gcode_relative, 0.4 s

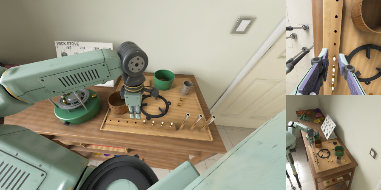R 464 -129 138, 0 1 -100, 85 -52 0, 22. Base. Head -28 46. Camera 227 -38 507, 61 -33 -72, -47 -88 0

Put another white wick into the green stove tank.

G91 G1 X-14.7 Y-27.7 Z-13.6 A0.0 B0.0 C0.5 S22.1
